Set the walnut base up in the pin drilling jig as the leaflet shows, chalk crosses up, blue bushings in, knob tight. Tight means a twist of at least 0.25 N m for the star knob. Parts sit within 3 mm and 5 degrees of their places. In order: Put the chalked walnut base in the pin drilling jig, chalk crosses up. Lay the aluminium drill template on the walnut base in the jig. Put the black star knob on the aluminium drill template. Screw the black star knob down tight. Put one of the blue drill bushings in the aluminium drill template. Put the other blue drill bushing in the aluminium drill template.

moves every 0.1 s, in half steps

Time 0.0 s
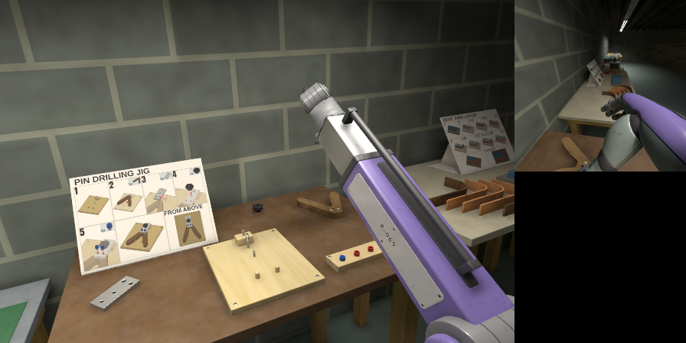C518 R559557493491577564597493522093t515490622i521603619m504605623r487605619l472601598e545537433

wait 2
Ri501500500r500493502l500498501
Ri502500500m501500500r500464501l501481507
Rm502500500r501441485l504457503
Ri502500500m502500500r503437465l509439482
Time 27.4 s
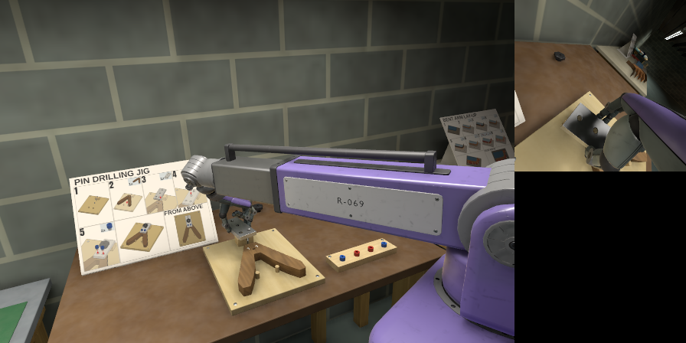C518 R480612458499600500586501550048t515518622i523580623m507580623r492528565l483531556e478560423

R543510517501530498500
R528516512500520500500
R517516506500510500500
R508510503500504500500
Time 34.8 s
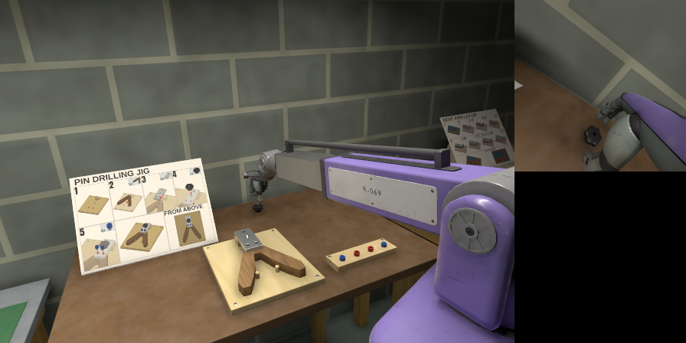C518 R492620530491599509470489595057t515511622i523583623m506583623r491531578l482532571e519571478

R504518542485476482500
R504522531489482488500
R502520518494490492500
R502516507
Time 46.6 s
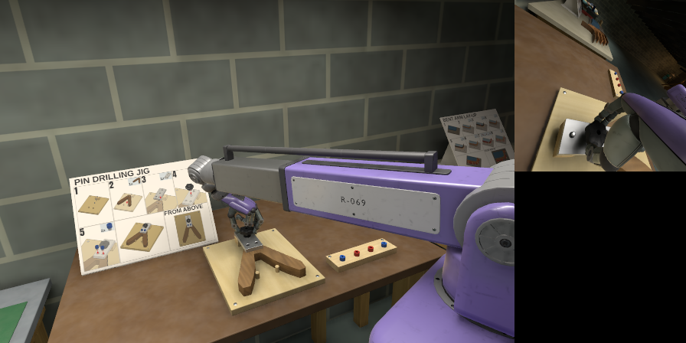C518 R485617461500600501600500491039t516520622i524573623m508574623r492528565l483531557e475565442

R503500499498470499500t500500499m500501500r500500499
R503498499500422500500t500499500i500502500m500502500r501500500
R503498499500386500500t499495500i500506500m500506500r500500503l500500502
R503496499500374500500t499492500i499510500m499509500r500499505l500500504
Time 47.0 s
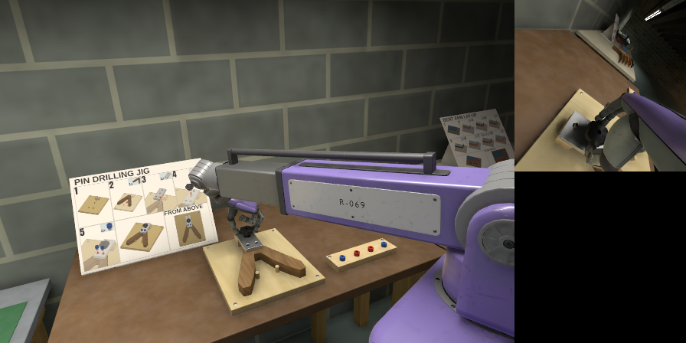C518 R485618461499600500595501531043t516518622i524576623m508576623r493528565l483531557e479565432

R503496499500372500500t499495500i500507500m499506500r499502508l500500509
R503498499502372501500i500503500m499502500r499502508l500500510
R503498499502372501500i500499500m499499500r499501504l500500506
R503498499502374501500r500501503
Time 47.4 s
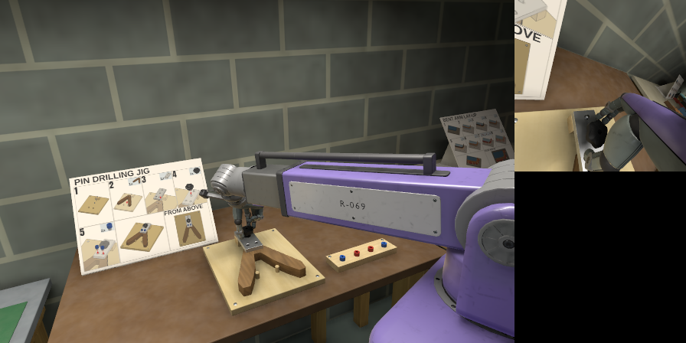C518 R485618461500600499531501595053t515513622i524582623m507581623r492530575l483531566e495564418

R503496499502374501500r500501503l500501502
R503496499501372503500
R503496499501376503500l500501502
R504496501501382503500l500501503
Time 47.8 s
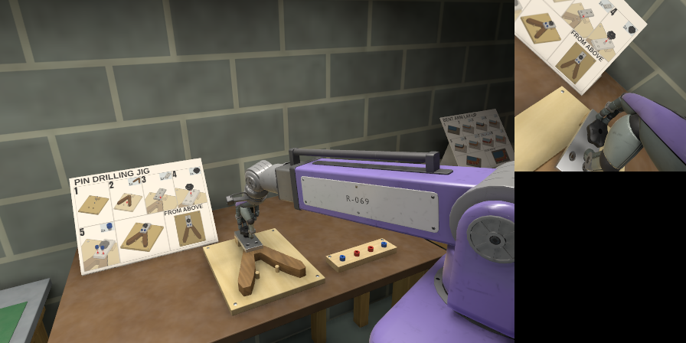C518 R485618460501600499451502587053t515514622i523581623m506581623r492531578l482532568e515564418

R504498501501382503500
R503498503501378504500
R501496503499374504500
R501496503499372504500l500500501
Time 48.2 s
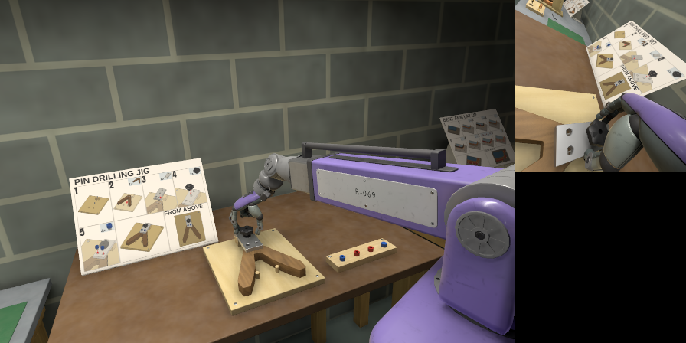C518 R485618461501600500403501525053t515513622i523581623m506581623r492531578l482532570e525564433

R499496502499372502500
R500496500499372502500
R500496500497372501500t500501500
R502498501497372501500
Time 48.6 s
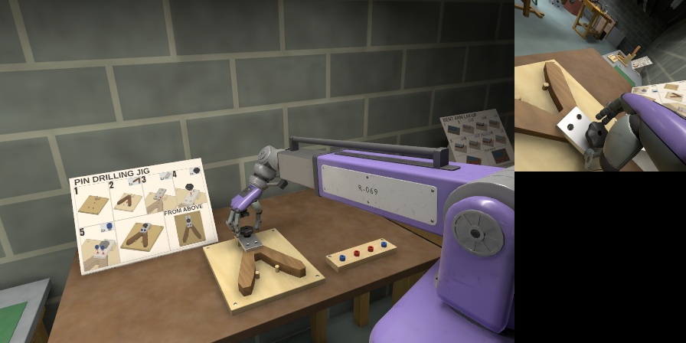C518 R485617461501600501411501454053t515514622i523581623m506581623r492531578l482532570e519564454

R501498503498374499500t500502500i500498500m500496500
R502498501498372499500t500505500i500494500m500493500
R500496500498392499500t500508500i500491500m500490500
R500496500496424499500t500510500i500490500m500495500
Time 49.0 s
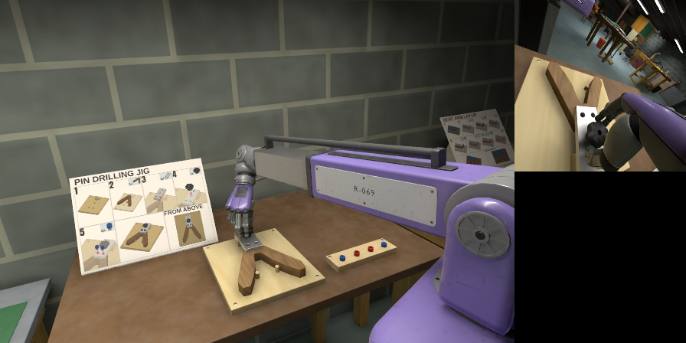C518 R485617461499600501478501403040t515519622i523575623m506574623r492531578l482532570e503565467

R500496500498458499500i500495500m500495500
R503498499t500496500m500498499
R503498499500520500500t500509497i499492498m500490497r500500497l501500499
R503498499500568500500t501524492i498484497m499484495r500499496l501499496
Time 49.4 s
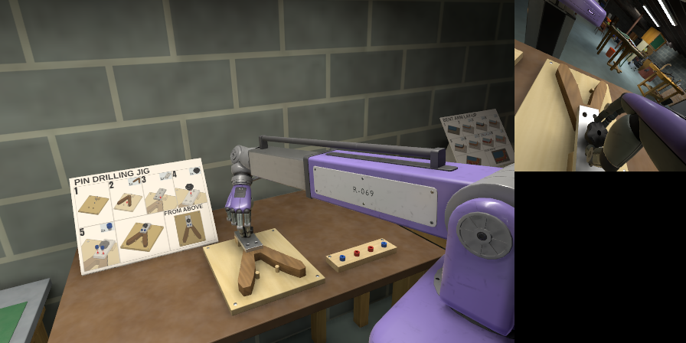C518 R485617461500600500480500402037t515520622i524571623m506572623r492531577l482532570e499565468

R502498501500606500500t503534487i498481496m499481493
R502498501500624500500i498482496r500499496l502499496
R502498501500628500500t504534487i498480495m500479492r500499496l502500496
R502498501499628502500t503531488i498481495m500480493r500499496l501500496
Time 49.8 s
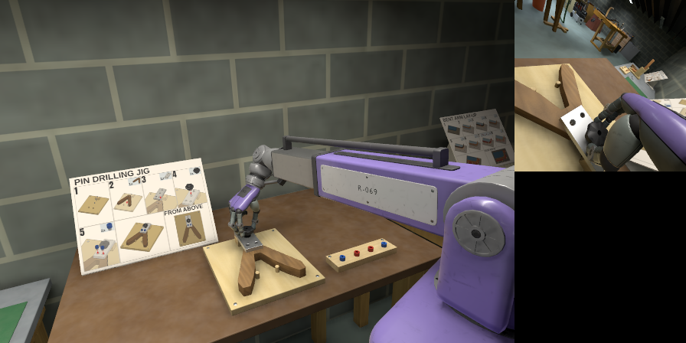C518 R485618461501600500417501445034t515522622i524570623m507571623r492530573l484531564e515565460

R503498499501630503500t503528490i498483496m500481494r500499496l501499496
R504498499502628501500t503525492i498485497m499484495r500499496l500499496
R504498499502628501500t503522494i498487498m499485496r500499496l500500496
R504498499502626501500t503519495i498489498m499486496r500499496
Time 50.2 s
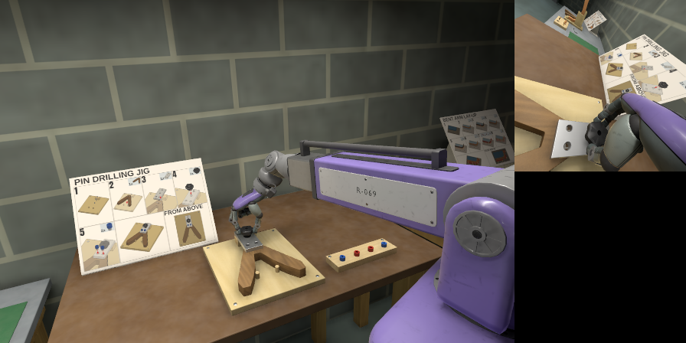C518 R484618461501600499401501516035t514521622i525570623m507572623r492529569l483530560e525564439

R505498498502624501500t503516496i498489498m499487496r500499496l500500498
R505500498502622501500t502513497i498490498m499488497r500500496l500500498
R503500497503618499500t502511497i498491498m499489497
R503498497503616499500t502512497i498490498
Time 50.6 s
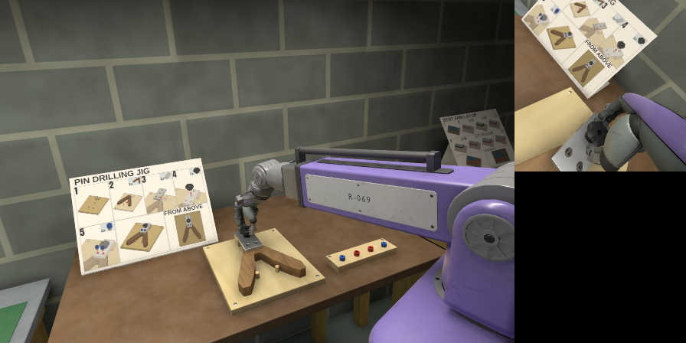C518 R485618461500600499450501587036t515521621i524571623m506572624r492528565l483531556e519564421

R503498497501616498500t502515496i498489498m499487496r500501498
R503500497501622498500t502518495i498487497m499485495r500501498
R503498497501626498500t502520495i498486498m499484495
R503498497501626498500t501520494i498485497l501500501
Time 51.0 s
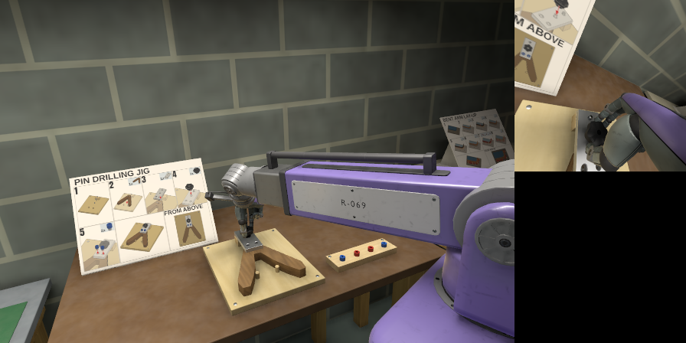C518 R485618461499600499527501596035t516522622i524571623m506572623r492529564l483531556e502564416

R503498497501628498500t501522493m500484495
R501498496501628498500t500521494m500485495
R501498498499628497500t500520494i498486497m500486495
R501498498498628499500
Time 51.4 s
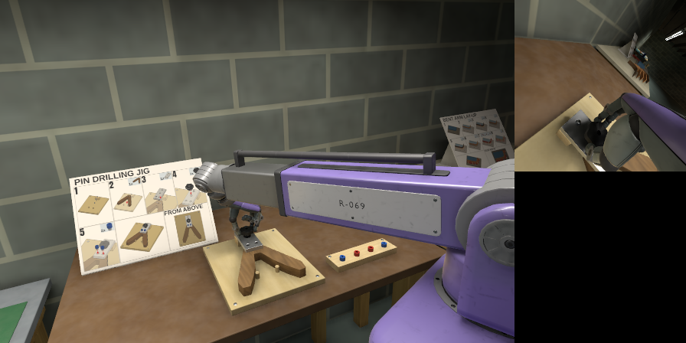C518 R485618461499600500590500544035t516521622i524570623m506571623r492529564l483531556e483565426

R501498498498622499500t500514497i499491499m500490498
R501498496498588499500t501504499i500498499m500497499r500500499
R501498498498554499500t501500500i500501500m500501500r500500499l500500499
R501498498498524499500t501499500r499500500l500500499
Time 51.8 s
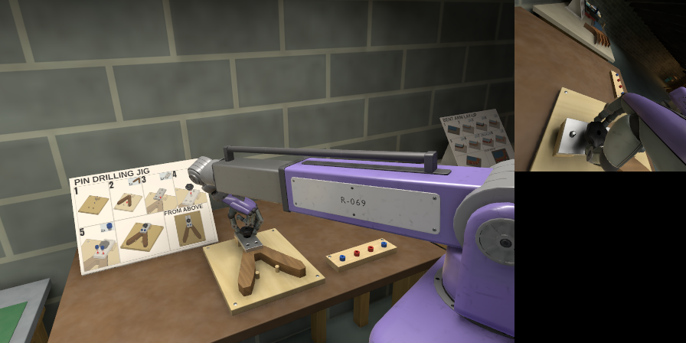C518 R485618461500600500600500492038t516520622i524572623m506573624r492529564l483531556e475565441

Ri500501500m500501500r499500500l500500501
Rt500499500r500500501l500500501
Rt500497500i499503500m500503500r501500500
Rt500494500i499508500m500508499r500500503l500499504
Rt499494500i499510499m500508499r499501507l500500504
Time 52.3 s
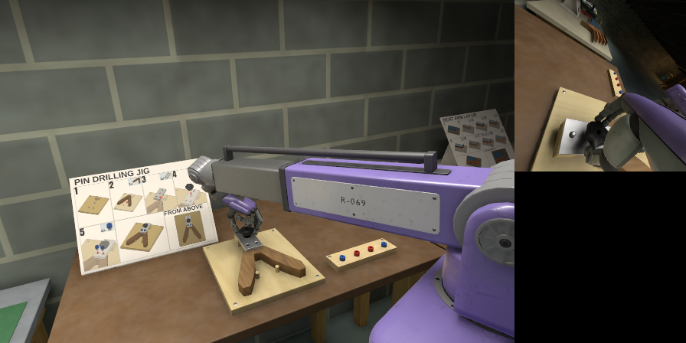C518 R485618461500600500600500491044t516517622i524576623m506577624r493529565l483531557e475565442

Rt499496500i500506500m500505499r499501505l500501507
Rt499499500i500501500m500501500r500500503l500501506
R504500501r500501503l500500505
Rr500501503l500500503
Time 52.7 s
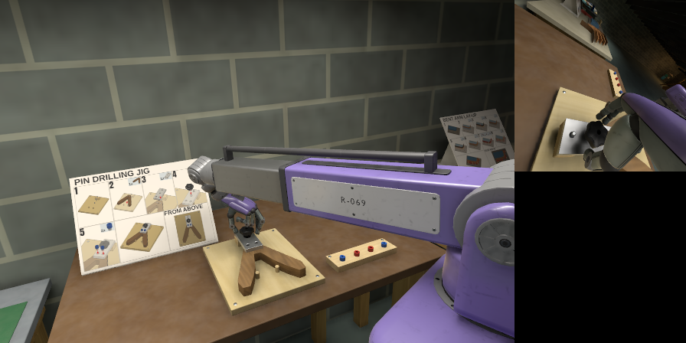C518 R485618461500600500600500491053t515513622i523582623m506582623r492530571l482531563e475565443

Rr500501503l500501502
Rr500501503l500501502
Rr499501503l500501502
R503498499500472500500r499501503l500501505
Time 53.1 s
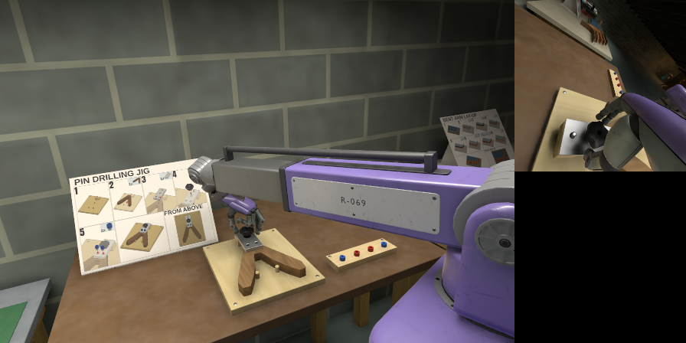C518 R485618461500600500600500491053t515514622i523581623m506581623r491531576l482532567e475565443

R503498499500426500500
R501498496500390500500
R503498497500376500500
R503498499502374501500
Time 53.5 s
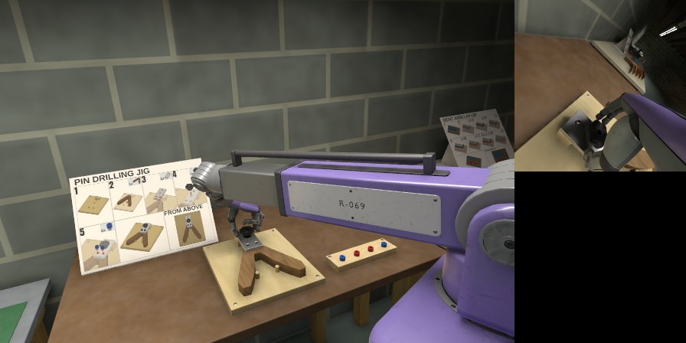C518 R485618461500600499588500548053t515514622i523581623m506581623r491532578l482532570e481565428

R503498499501372503500
R501496498501372503500
R503496499501372503500
R503498499501374503500
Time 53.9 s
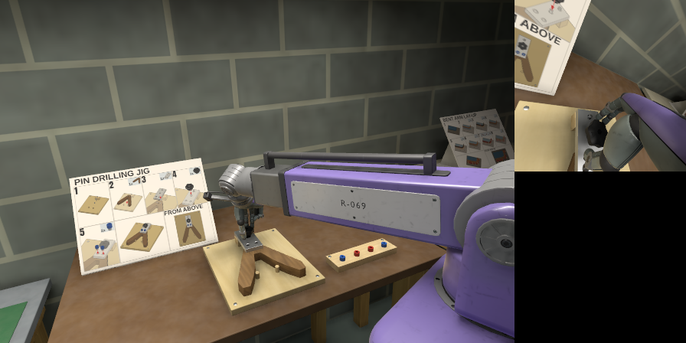C518 R485618461501600499511501599053t515514622i523581623m506581623r491532578l482532570e500564417

R503498499501378503500
R502496501501380503500
R504496501501384503500
R504496501501384503500
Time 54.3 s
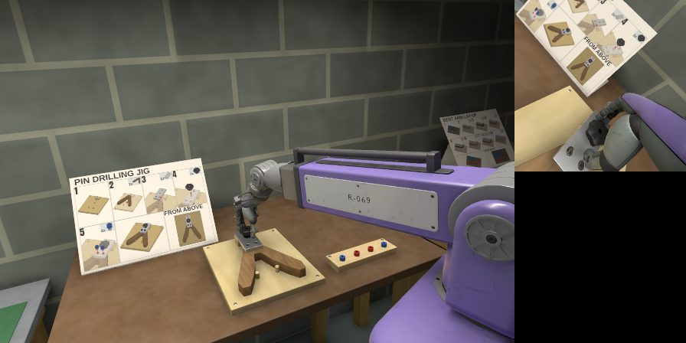C518 R485618461502600499438502578053t515514622i523581623m506581623r491532578l482532570e518564420

R504498501501380504500
R501496503499376504500
R501496503499374504500
R499496502499374504500
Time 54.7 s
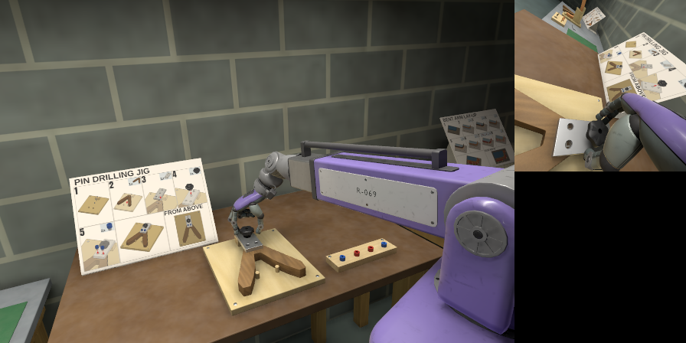C518 R485618461501600501400501508053t515514622i523581623m506581623r491532578l482532570e525564438

R500496500497374503500
R500496500497372501500
R502498501497372501500
R502498501498374499500t500502500i500499500m500497500
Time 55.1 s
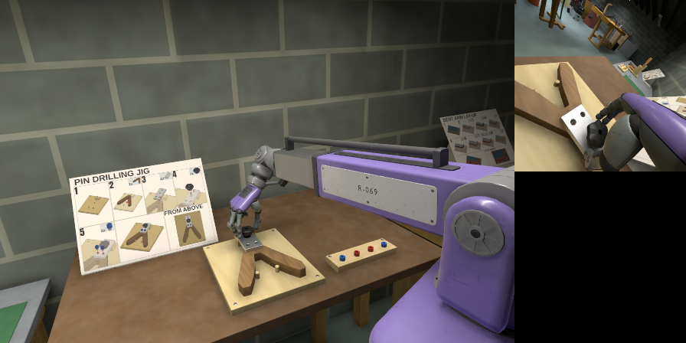C518 R485618461500600502421501439053t515514622i523581623m506581623r491532578l482532570e517565458

R500498500498374499500t500506500i500495500m500493500
R500496500496386499500t500509500i500492500m500490500
R500496500496420499500t500510500i500490500m500495500
R500496500498454499500i500495500m500495500
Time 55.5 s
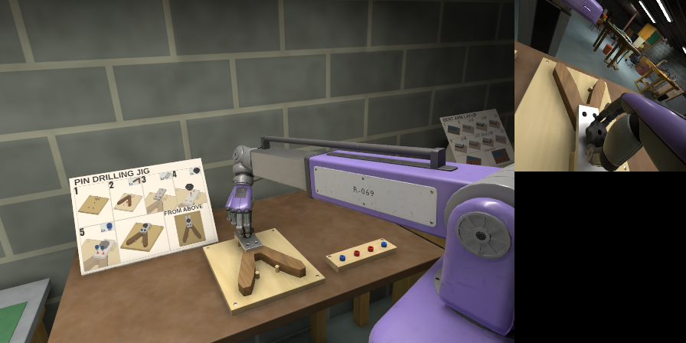C518 R485618461499600500484500401038t515521622i524574623m506574623r491532578l482532570e500565468

R503498499498480499500t500496500i500497500m500497500
R503498499501510498500t501511497i499490499m500489497r500499497l501500499
R503498499501558498500t501522493i499485497m500485495r500499496l501499496
R502498501500600500500t502525492m500485495l502499496
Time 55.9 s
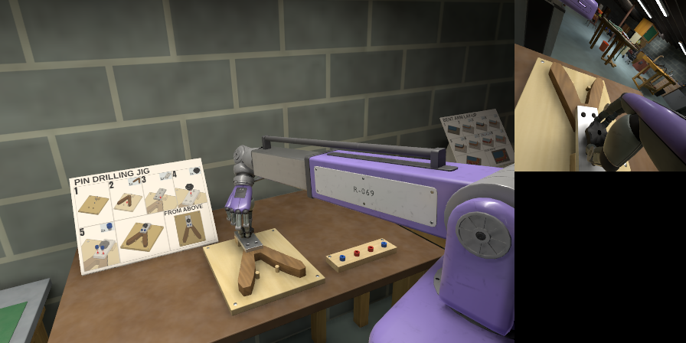C518 R485618461501600501467501405035t515521622i524571623m506572623r491531576l482532567e501565467

R504498501499622502500t502525492i498486497m499485495r500499496l502499496
R504498501499626502500t504530489i497481496m499480493r500499496l502500496
R504498501500628500500t504529490m499481494r500499496l501499496
R502498501500630500500t503527491i498482496r500499496l501499496
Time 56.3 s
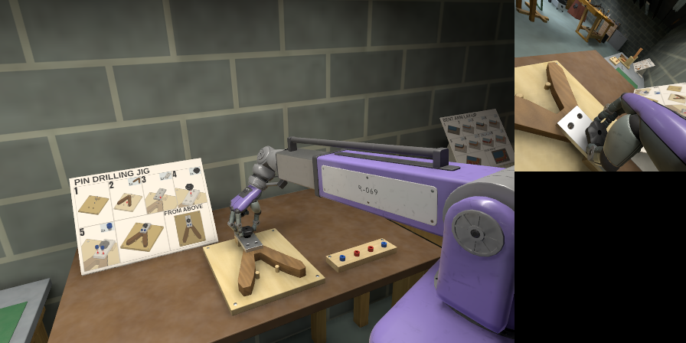C518 R485618461501600499409501460034t515522622i524571623m506571623r491530572l484531562e518565456

R504498501502628501500t503524492i498484497m500483495r500499496l500499496
R504498499502630501500t502521494i498486498m500486496r500499496
R504498499502628501500t502517495i498488498m500488496r500499496
R504498499502626501500t502514496i498489498m500489496r500500496l500501498
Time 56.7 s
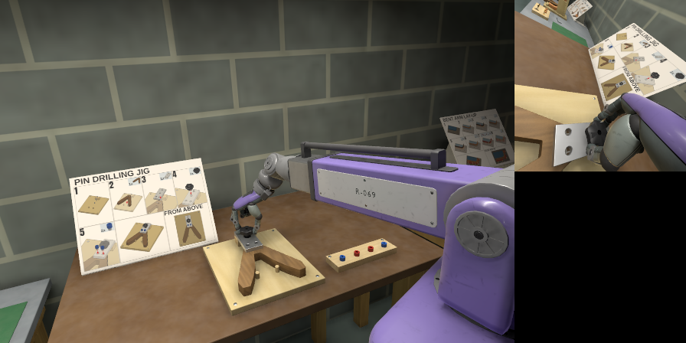C518 R485618461501600499409501541035t515522622i525571624m506572624r491529568l483530559e525564435

R504500499504622501500t502510497i498491498m500490497r500500496
R505498498504618501500t501508498i498492498m500491497r500500496
R503498497503616499500t501510498i498491499r500500496
R503498499501616498500t501516496i498487498m500488496
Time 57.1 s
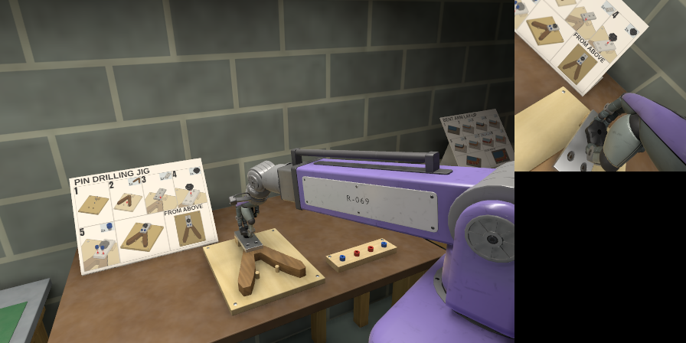C518 R485618461500600499455501590036t516521621i524572623m506572623r492529566l483531557e516564419

R503498499501620498500t501521494i498484497m500484495
R503498499503624499500m500485495
R503498499503626499500t501520494i498486497m500486496
R503498499501630498500t501519495
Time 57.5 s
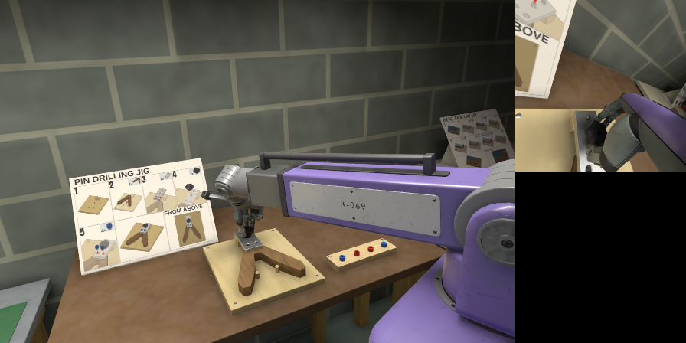C518 R485618461500600500543500590035t516521622i525570623m507571623r492529565l483531556e498565417

R503498499500630500500t501518495m500487496
R503498499500628500500
R501498498498626499500t502518495i497488498m499488496
R501498498498624499500t502515496i498491498m499491497
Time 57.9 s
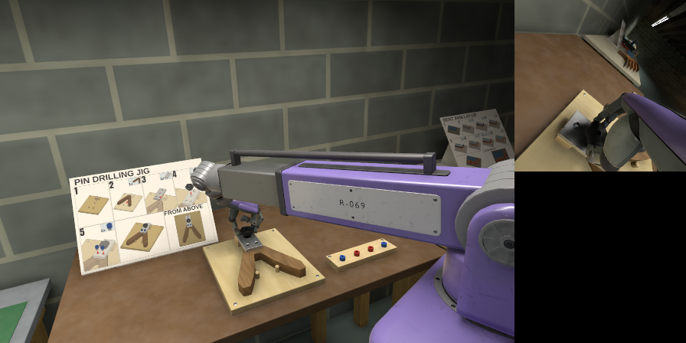C518 R485618461499600500592501538035t515520622i525570623m507571623r492529565l483531556e480565430

R501498498499596497500t501506499i499496499m500496499r500500499
R501498498499562497500t500499500i501500500m501500500r500500501l501500500
R501498498498530499500m501501500r499500500l500500499
R502498501497508501500t500499500i500501500r500500499l499500500
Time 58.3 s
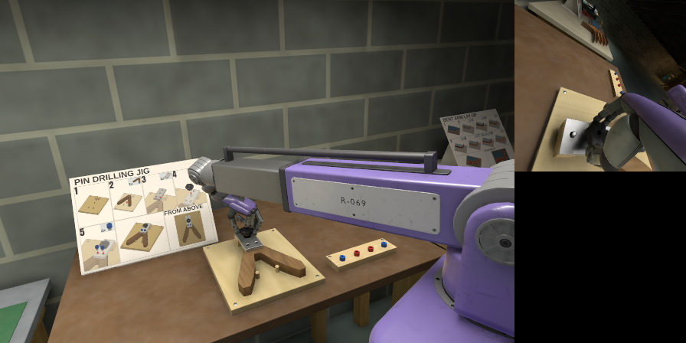C518 R485618461500600500600500491039t515519622i526572623m507573624r491529566l483531556e475565442

R502498501500462500500t500499500m500500499r500500499l500500501
R502498501500414500500t500497500i499502500m500502500l500500501
R501498498500382500500t500494500i499507500m500507499r500500503l500500502
R501498496500374500500t500494500i499509500m499509499l500500508
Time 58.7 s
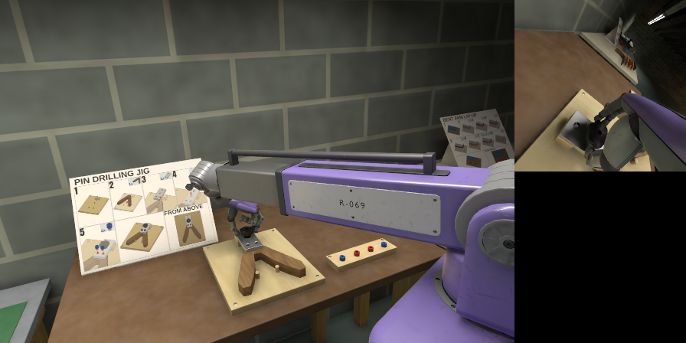C518 R485618461500600499589500545047t515515622i525576623m507577623r492529566l482531557e479565432

R503498499502372501500t500496500m499506499r500502509l500500506
R503498499502372501500t500499500i499503500l500501509
R503498499501372503500t500501500r500502506l500501504
R503496499501374503500r500501505l500501507
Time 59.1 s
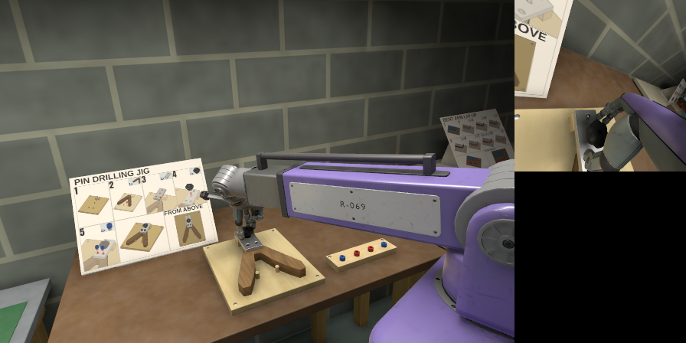C518 R485618461501600499536501593053t515513622i524581623m506581622r492531574l482531565e496565418

R504496499501376503500r500501503l500501502
R504496499501378503500l500501505
R504498501501382503500l500501502
R504498501501384504500l500500503
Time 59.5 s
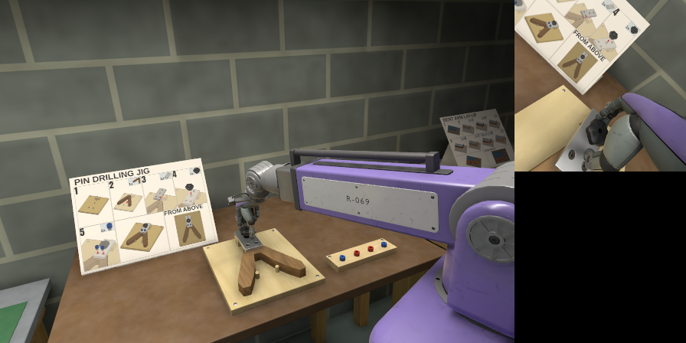C518 R485618461502600499449502586052t515514622i524581623m506581622r492532578l482532570e515564419

R502496501501384504500l500500501
R502496501501378504500
R501496503501374504500
R501496503499372504500
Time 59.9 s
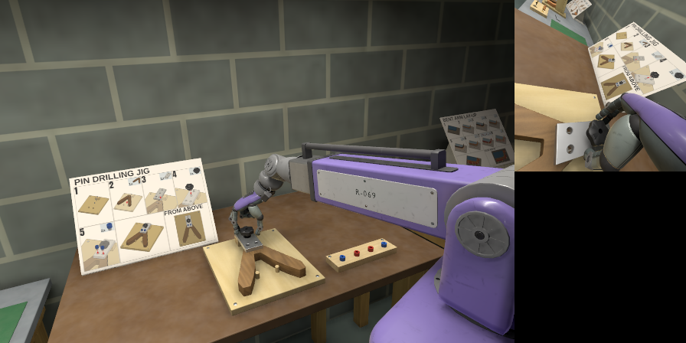C518 R485618461501600500403501522052t515514622i524581623m506581622r492532578l482532570e525565434

R501496503499374502500
R501498503499374502500
R499498502497372501500
R500498500496374501500i500503500
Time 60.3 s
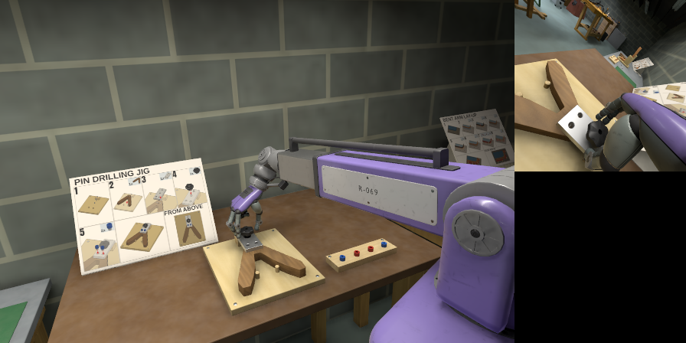C518 R485618461500600501418501443052t515514622i524581623m506581622r492532578l482532570e519565455

R502496501498374499500t500503500i500499499m500497500
R502498501498374499500t500506500i500495499m500493500
R500496500498394499500t500510501i500491500m500490501
R500498500496428499500t500509500i500492500m500490500
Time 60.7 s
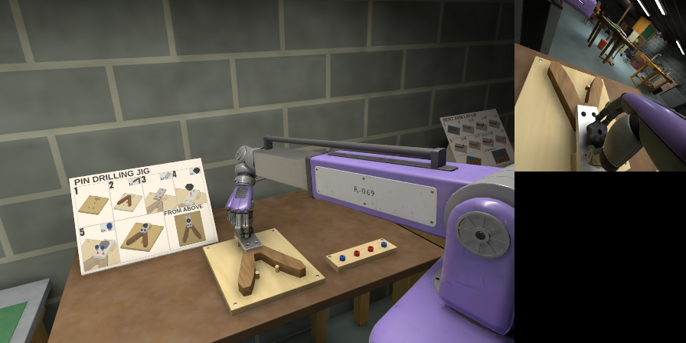C518 R485618461499600501479501402040t515520622i524576623m506574623r492532578l482532570e502565467

R503496499498464499500m500496500
R503498499499486497500t500493499i500495500m500501499
Rt500503498m500494498r500499499
Rt502520494i499489498m500487496r500499496l501500497
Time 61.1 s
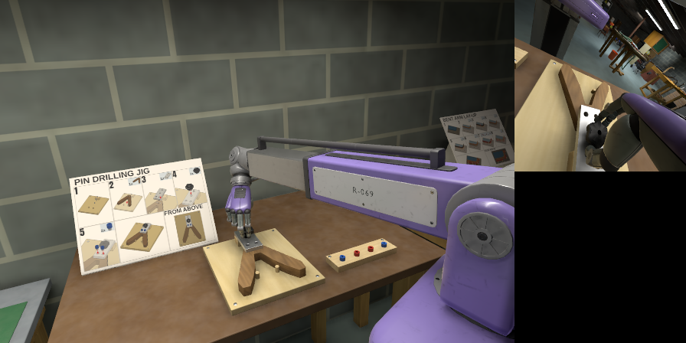C518 R485618461500600500490500401038t515519622i524573623m506572622r492531578l482532570e498565468

Rt503534488i498482496m500480494l502499496
R502498501500510500500t504534487i498481495m500480493r500499496
R502498501502550501500t504535486i498479495m499478492r500499496l502499496
R504498499502594501500r500499496l501499496
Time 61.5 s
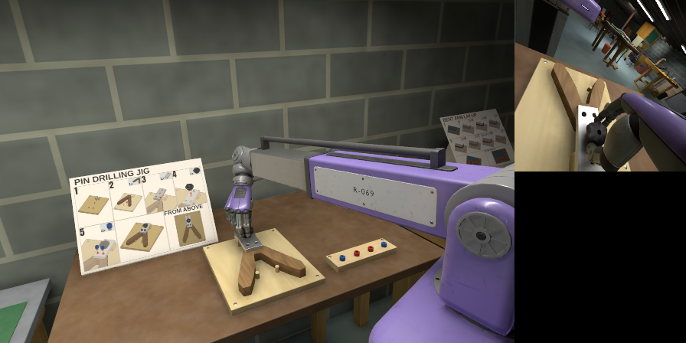C518 R485618461501600500471501404034t515522621i524571623m506571623r492530573l483531565e500565468

R504498499502622501500t504533487i497480495m499479492r500499496
R504498501499626502500t503530489i497482496m500481493r500499496l501499496
R504498501499628502500t503526491i498484497m500483494r500499496
R504500499501628503500t503523492i498486497m499485495r500499496l501500497
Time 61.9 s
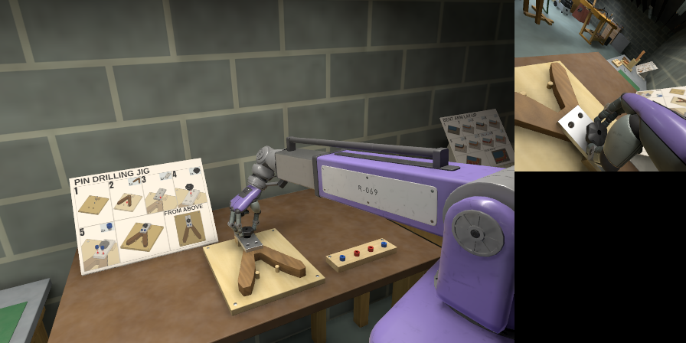C518 R485618461501600499410500456035t515522622i524571623m506571623r492529569l484530560e518565457

R504500499502628501500t503521494i498487498m499486496r500499496
R504500499502628501500t503518495i498488498m500487496r500499496
R504500499502628501500t503517495i499489498r500500496l500501499
R504500499502628501500t502516496m500487496l500501499
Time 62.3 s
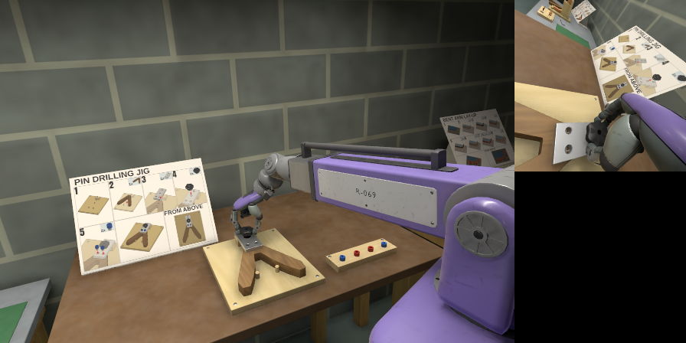C518 R485618461501600499404501528035t515521621i524572623m506571623r492528566l484530558e525565436

R504500499502624501500l500501499
R503500497502618501500t502520494i498486497m500485495r499500497
R503500497503616499500t502522494
R503500497501614498500t502523493i498485497m500484495
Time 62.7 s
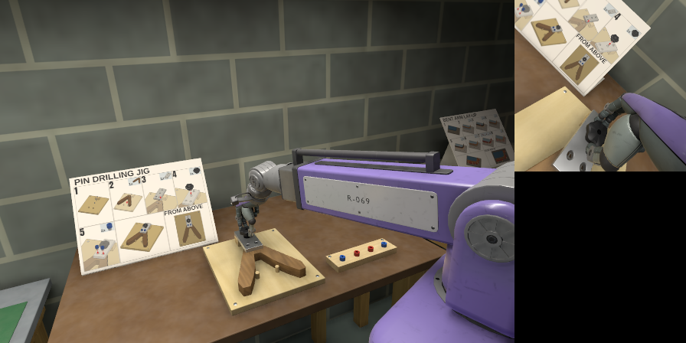C518 R485618461500600499461501592035t516521621i524572623m507571623r492528564l483531557e517565420

R503498499501618498500t502524493
R503500499501622498500m499483494
R503500499503628499500
R503500499501628498500
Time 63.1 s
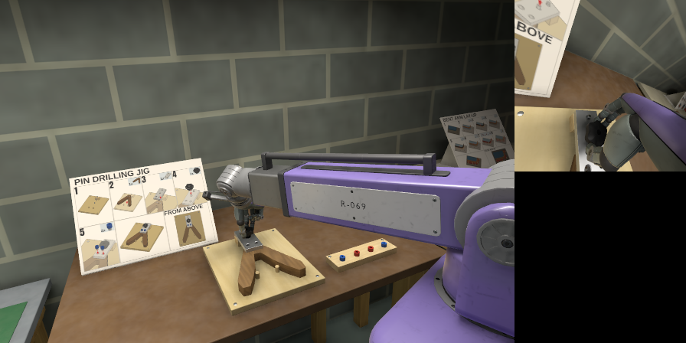C518 R485618461499600500540501592035t516521622i524571623m506570623r492528564l483531556e499565417

R501498498501628498500t502523493i498486497m499485495
R501498498499628497500
R501500498499626497500
R501500498498626499500t501520494i498488498m500487496
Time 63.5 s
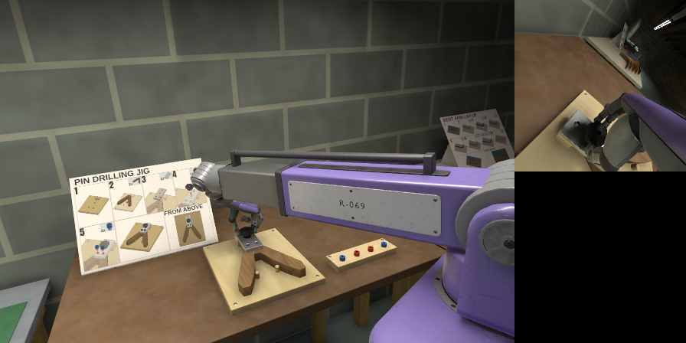C518 R485618461499600500591500542035t516521622i524571623m506570623r492528564l483531556e480565429

R501498498498602499500t501509498i499495499m500494498r500500499
R502498501498568499500t500499500i501500500m500501500r500500501l500499500
R502498501498534499500i500501500r499500500l499500500
Rr500500499l500501500
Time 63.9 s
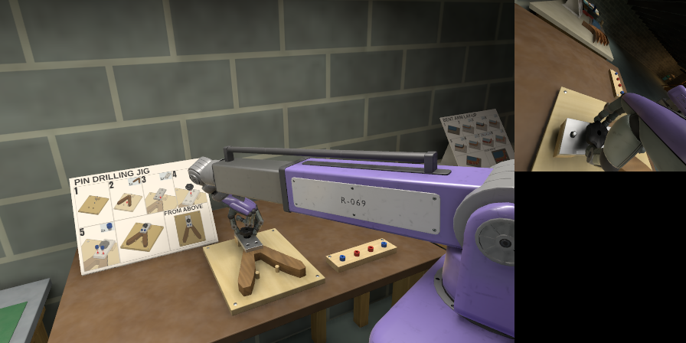C518 R485618461500600500600500491039t515519622i525573623m506572623r492528565l482530556e475565442

R501500498500472500500t501500500i499501500m500500499r500500499l500501500
R501500498500422500500t501499500i500502500m500501500l501500500
R503498499500386500500t501495500i500506500m500506500r500500502l501500503
R503498499500376500500t500494500i500508500m500510500r500501506l500500504
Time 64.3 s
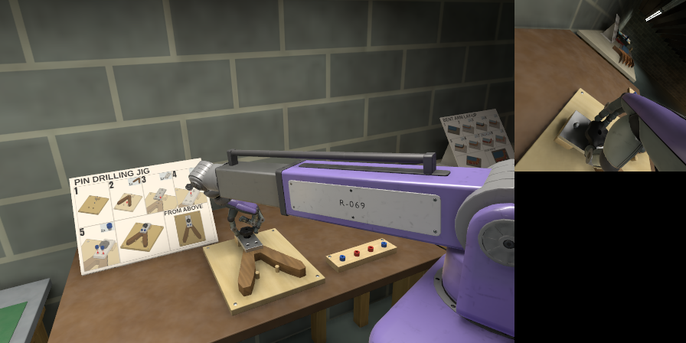C518 R485618461500600499591500541045t516517622i524577623m506576623r492528565l483531557e478565433

R503498499502374501500t499496500i500506500l500500507
R503498499502374501500m500504500r499503507l500501510
R503496499502372501500r499502508l500501507
R503496499501372503500m500499500l500502504
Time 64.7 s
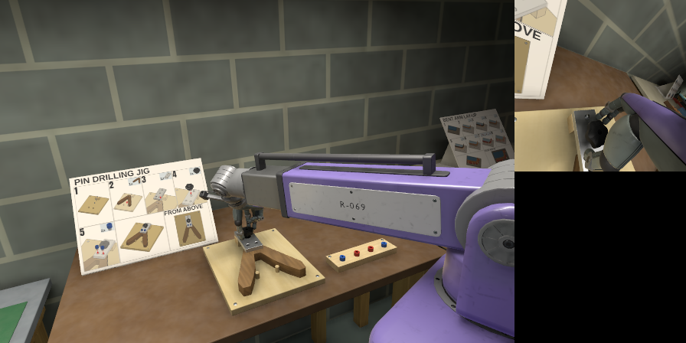C518 R485618461501600499530501595053t515514622i524581623m506582623r491531575l482532566e495565418

R503498499501374503500r500500504l500500504
R503498499501378503500r500500502l500500504
R503496499501380503500
R504496501501382504500
